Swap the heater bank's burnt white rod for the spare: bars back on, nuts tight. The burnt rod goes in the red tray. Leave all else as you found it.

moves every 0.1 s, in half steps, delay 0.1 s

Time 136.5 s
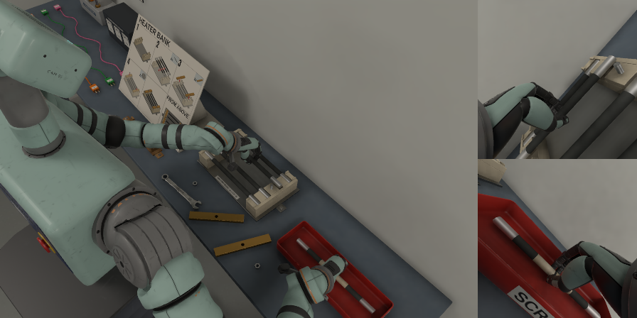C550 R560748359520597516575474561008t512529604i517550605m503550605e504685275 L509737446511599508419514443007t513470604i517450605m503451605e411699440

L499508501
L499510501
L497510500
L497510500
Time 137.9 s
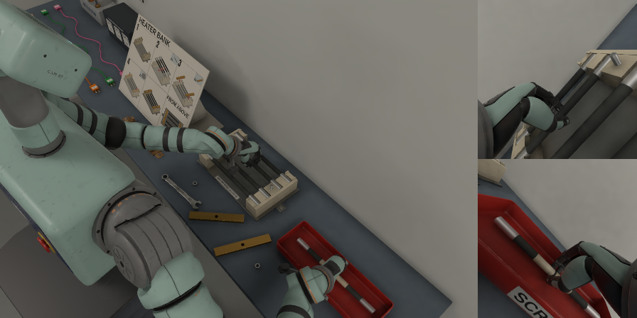C550 R560748359520597516575474561011t512528604i517552606m503553606e504685275 L509742446511599508419514443012t513473604i517448605m503449605e411699439

Rt500490500i500508499m500507499 Lt500508500i500493500m500493500
Rt500488501m500506500 Lt500507500i500494500
Rt500487501i500505500
Rt500488501i500501500m500501500 Lm500497500
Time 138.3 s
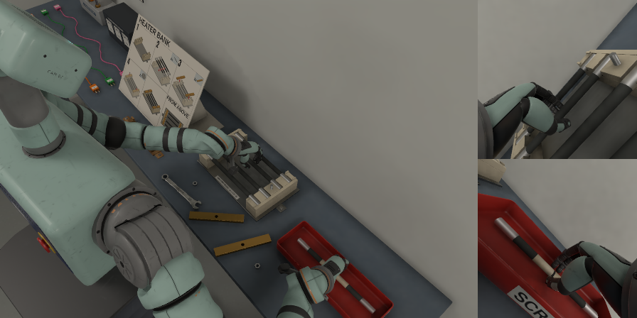C550 R560748359520597516575474561022t513524603i517559605m503559605e504685275 L509742446511599508419514443024t513479604i517442606m503443605e411699439

Rt500489501
Rt500489502
hold
Lm501498500
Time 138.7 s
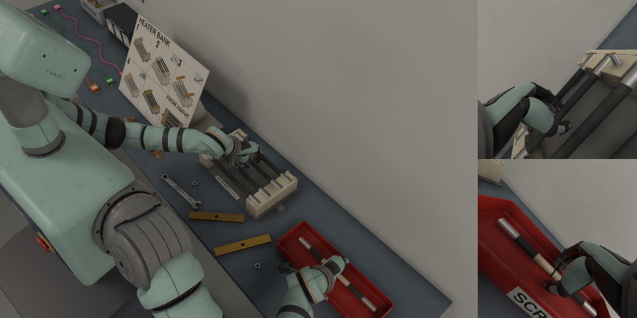C550 R560748359520597516575474561026t513520603i517559605m503559605e505685275 L509742446511599508419514443026t513480604i517441606m503442605e411699439

R496490498t500490502 L500488500
R496470498 L500474500m501497500
R499450501t500496501 L497462500m500499500
R499438501t500506499 L496454501m499501500e501494510
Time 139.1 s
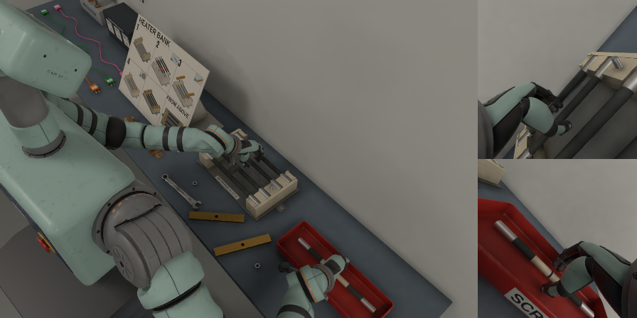C550 R560745358520597516575474561035t513512605i517559605m503559605e505683274 L510739446511599508419514443027t513480604i517441606m504440605e411699439

R497432500t500508499 L496450501
R497432500t500508499 L497448500
R497438500e520456487 L499454499
R497448500 L499464499e507490513
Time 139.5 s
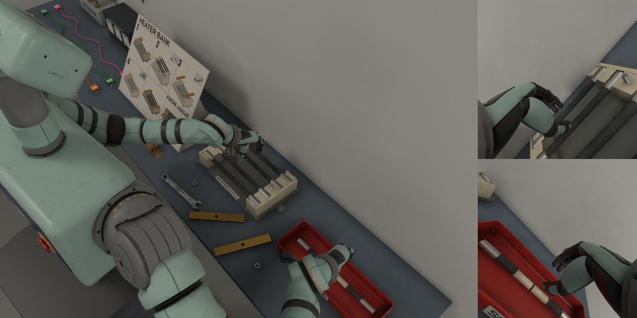C550 R560731359520597516575474561029t513518605i517559605m503559605e509675270 L509729446512599508419514443027t513481604i517441606m503441605e411698441

R499464501 L497476500e504488516
hold
R497494500
hold
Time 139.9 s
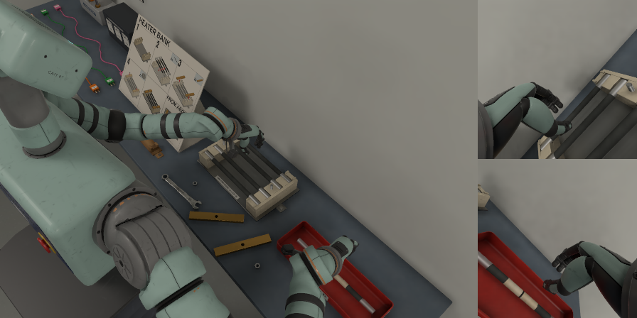C550 R560724359520597516575474561027t513520604i517559605m503559605e511669269 L509724446512599508419514443027t513481604i517441606m503441605e412696443

hold
R497496500 L497496500
hold
Li501498500
Lt500507501i500491501m500506497
Lt500518501i498480501m501516482
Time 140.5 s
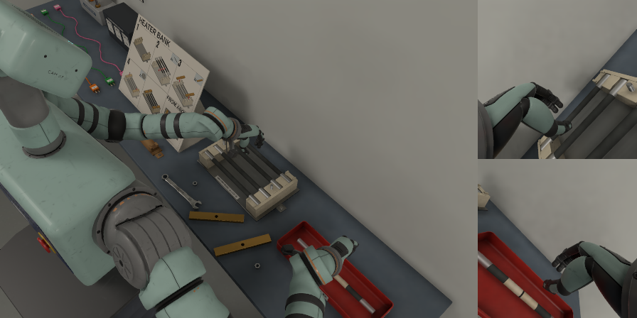C550 R560724359520597516575474561027t513520604i517559605m503559605e511669269 L509724446511599508419514443028t513481605i518439606m503442605e412696443

Lt500526500i496475499m502522466
Lt500524498i496479497m502515464
Li497488497m501505478
Lm500502491
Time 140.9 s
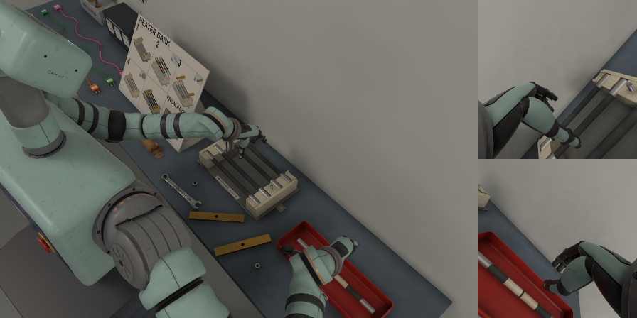C550 R560724359520597516575474561027t513520604i517559605m503559605e511669269 L509724446511599508419514443057t513508604i514413604m505463567e412696443

Lm500500495
hold
Rt500499500i500501501m500499500 Lm500500497
Rt500493501i500509502m500493497
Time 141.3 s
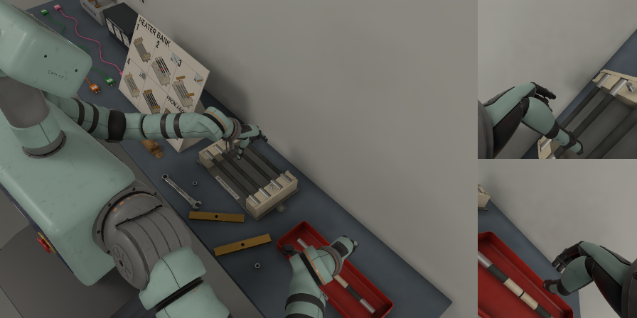C550 R560724359520597516575474561027t513520604i517559605m503559605e511669269 L509724446511599508419514443061t513510603i513411604m505463563e412696443

Rt500482501i498519501m501480481
Rt500474500i496525499m502480468
Rt500476498i496521497m502487466
Rm501497478
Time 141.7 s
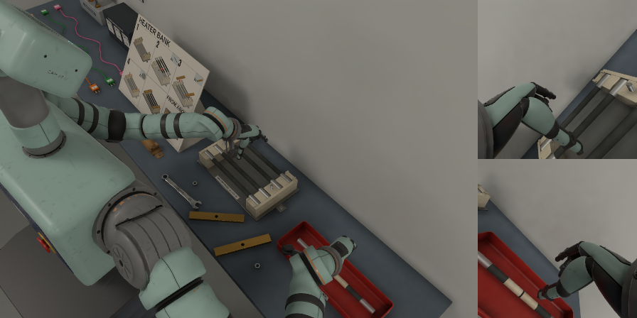C550 R560724359520597516575474561052t513497605i514584606m505538575e511669269 L509724446511599508419514443061t513510603i513411604m505464562e412696443

Rm500498490
Rm500499494
hold
R490496504499496499500t500505501i499494501 L493498493503510497500t500495501i500505501
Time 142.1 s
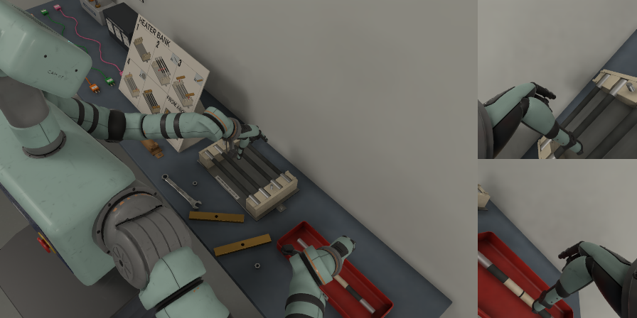C550 R560724359520597516575474561059t513490603i513587604m505537564e511669269 L509724446511599508419514443061t513510603i513411604m505464562e412696443

R476498509496488493500t500509500i499489495 L487498482510528496500t500491500i500510499
R458498514491480487500t500512495i500488491 L480500472516542494500t500488495i500512494
R444498522487474482500t500513489i500491489 L476500465520554492500t500487488i500513487
R434500526485468481500t500511487i501492489 L473500462523562492500t500488487i500511488
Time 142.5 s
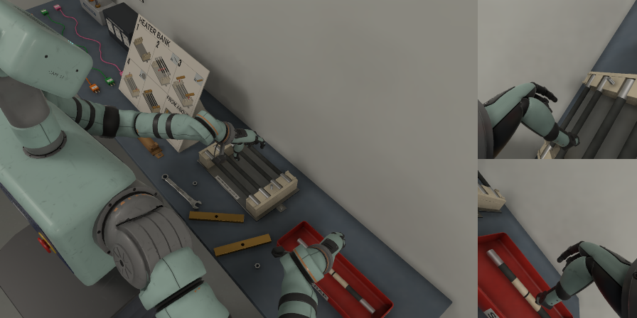C550 R552724362527595513563472573039t513503600i513573598m505537563e510671269 L506724440519597515407523472040t513497600i513426599m505464562e405695449

R432502527485466481500t500510490i500497494 L472502461524564491500t500490490i500509492e464468555
R434502526485464481500t500504495i500497496 L472502461523564490500t500497499i500502500e470460555
R434502526484464480500t500504498i500497499 L473502462522564491500t500501500i500500499
R434502526484466480500t500501499i500498499 L473502462522562491500t500498499i500501499
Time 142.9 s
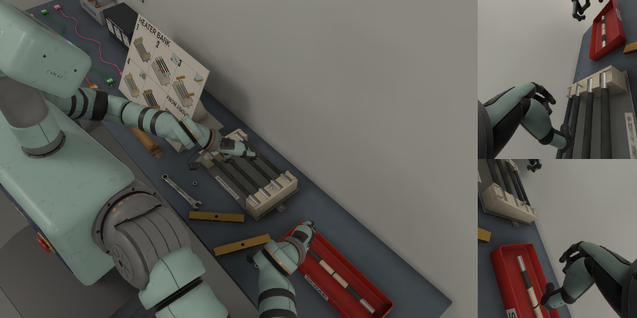C550 R538725367539592511536474590028t513511591i513568591m505537563e511673270 L501725432534592521407530523029t513490593i513432593m505464562e398688460

R433502524485466481500t500505499i501494499m500500498 L473500462523562492500t500493497i501506497m500500499
R433502524485464481500t500501500i500499500m500500499 L473500462523564492500t500500499i500502500m501500500
R433506524485466481500t500505500i500495499m500500499e512514522 L473500462523564492500t500499499m500500501
R435512524487468482500t500499501i500501501m500500501 L475500464523564492500t500501500m500500501
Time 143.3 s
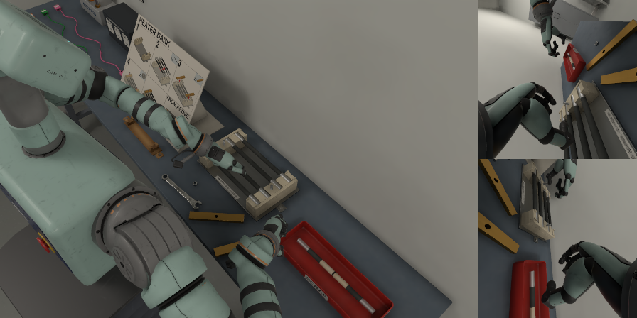C550 R524727373550586512508482598023t513514590i513564591m505537561e512676274 L496726423549585517431526568025t513487591i513436591m505464562e399675470

R437520523487468482500t500499500 L475500464523564492500
R441528522488472484500 L473506462523564492500
R446536518488474487500 L470516459523564492500
R450540516489478488500 L468534456521560494500
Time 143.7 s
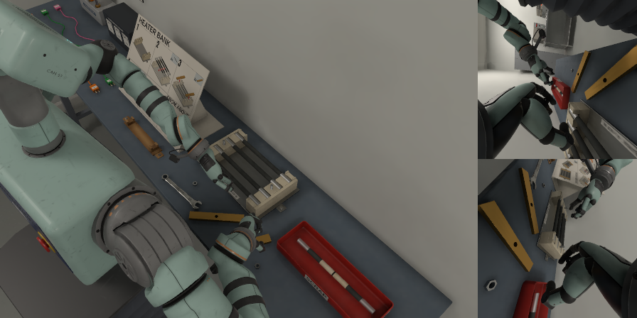C550 R512732378557581515487491599024t513514590i513565592m505537562e511682278 L492728415560580508468515593025t513487591i513435591m505464563e407661473

R454540515492480491500 L465556450520554495500
R461534511493484493500 L466560455517544495500
R471524507495488494500 L472548463511532498500
R481514506497492497500 L481530477507518499500
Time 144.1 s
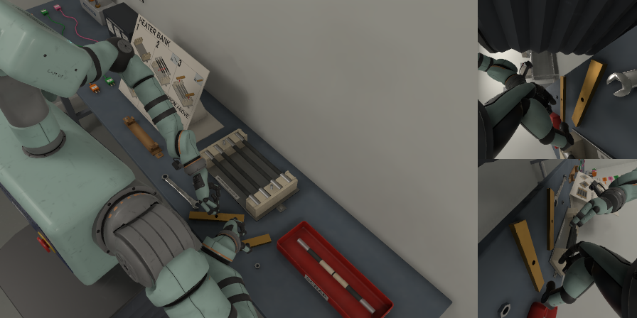C550 R504741381561577518473499596025t513514590i513565592m505537562e508689283 L485739405564576495505502600025t513487591i513435591m505464563e419657469

hold
L496500498501502501500
hold
hold
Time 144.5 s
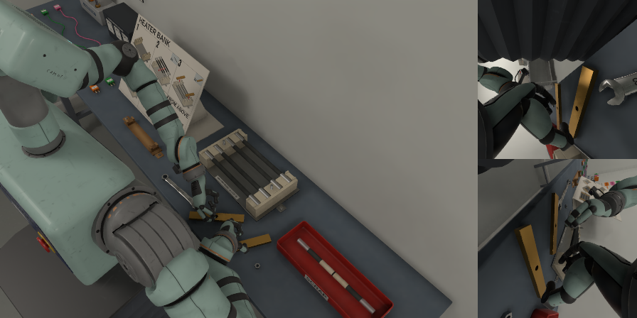C550 R502742381561577519470500596025t513514590i513565592m505537562e508690284 L483742403564577493511500599025t513487591i513435591m505464563e422658467

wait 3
R499498499
hold
R499498499
hold
hold
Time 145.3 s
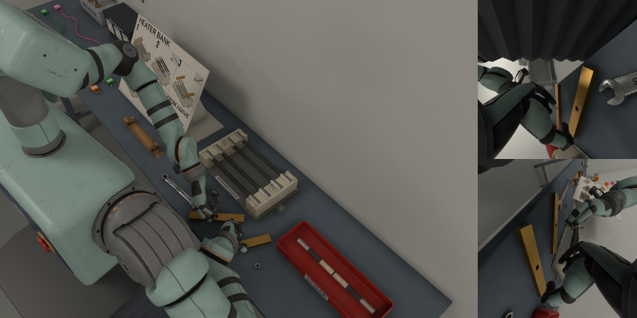C550 R503742381561577519471500596025t513514590i513565592m505537562e508690284 L483742403564577493511500599025t513487591i513435591m505464563e423657467

R497516500499502499500t500502500i500498499 L501516499499498499500t500497500i500502500
R497534500499504499500t500501500 L504534499499496499500i500503500m500500499
R496534498t501505499i501494498m500500498 L501534499501496499500t500498500i500502500
R496526498t500499500i500499500m500500501e496508504 L499526499t500498499i500503499
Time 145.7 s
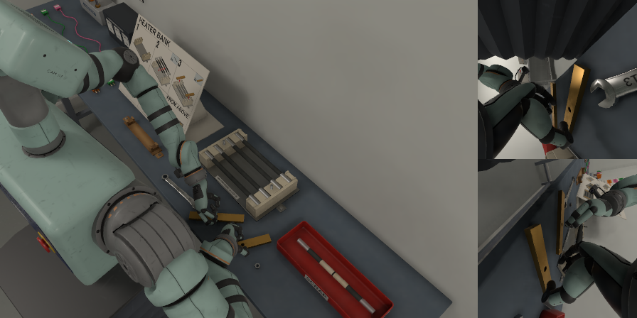C550 R503748381562577518472500596022t513515590i514562591m505537562e505693285 L484748403564576495508500600022t513485591i513437592m505464562e422663465

R499524499t500503500i500496500m500500499e497506506 L499522499t501494499i501507498m500500498
R499520499t500499501i499502501m500500501e496506504 L499520499t500501500i500501500m500500501
R497510500i500502501e497504503 L497512500t500501501i499498501m500500501
R497502500e499502501 Li499496501
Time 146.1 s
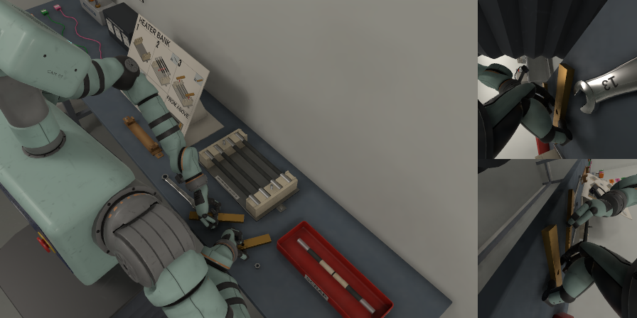C550 R503753381562576518472500596020t513516590i514561591m505537562e505694285 L484753402564576495508500600017t513482590i514441590m505464562e422667463

Li499496501
Lt501502500i499496501
Rt501502500i500498501 Lt502498500i500501501
Rt501505500i500496501 Lt502496500i501504501
hold
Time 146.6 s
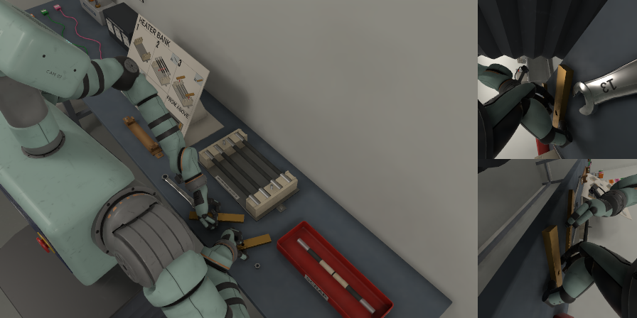C550 R502753381562576518472500596019t513517590i514561591m505537562e505694285 L484753402564576495508500600018t513482590i514439591m505464562e422667463

Rt501504500i500495500 Lt501496500i500505500
Ri501495500 Li501505500
Rt501502500i501495500 Lt500502500
Rt500497500i500495500 Li500505500
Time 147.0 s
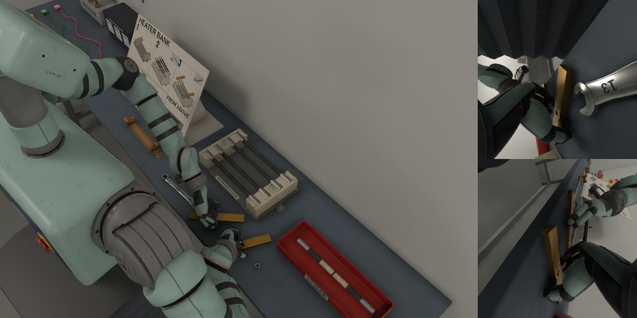C550 R502753381562576518472500596014t514521590i514558591m505537562e504694286 L484753402564576495508500600014t514479590i514443591m505464562e422667463

Ri500495500
Li500504500
Rt501504499i501497499m500500499 Li500504500
Rt501510498i501493497m500500497
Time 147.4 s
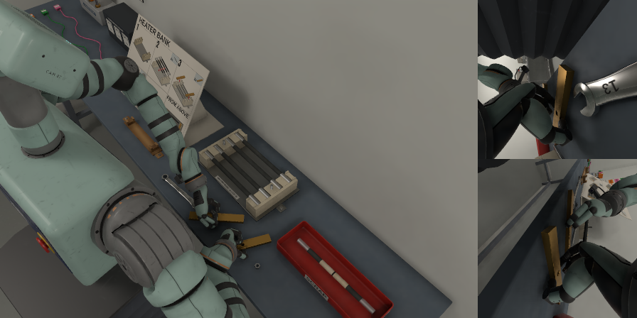C550 R502753381562576518472500596014t514519590i514555591m505537562e504694286 L484753402564576495508500600015t513482590i515445591m505464562e422667463

Rt501513496i502490495 Lt500498500i500502500
Rm500500497 Lt501493499i501505498m500500498
Rt501511496i502489495m500500497 Lt501489497i502509496m500500497
Lt501489497i502510496
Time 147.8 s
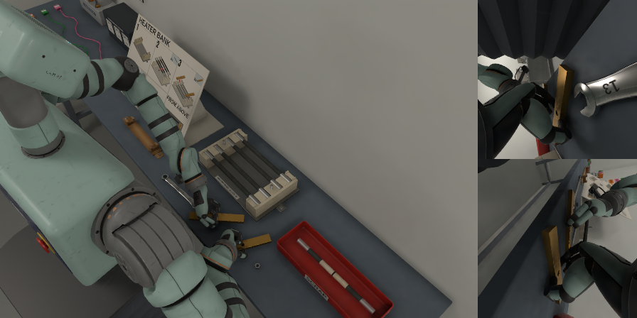C550 R502753381562577518472500596011t514522590i515555591m505537558e505694286 L484753402564576495508500600012t513479590i515446591m505464561e422667463

Rm500500497 Lt501489496i502511495m500500497
Li502512495m500500497
hold
Ri502489495m500500498 Lm500500497
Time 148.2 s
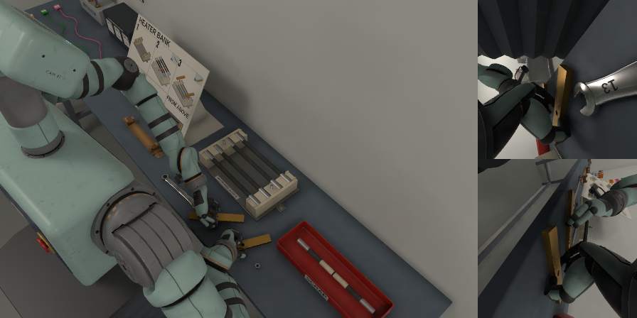C550 R502753381562576518472500596011t514523590i515555591m505537556e505694285 L484753402564576495508500600011t513478591i515446591m505464557e422667463

R500498500 L501498501
R500482500 L501478501
R500462500m500501498 L500452500m500500498
R499444501 L497430500
R497434500t501508497i502490496 L497420503
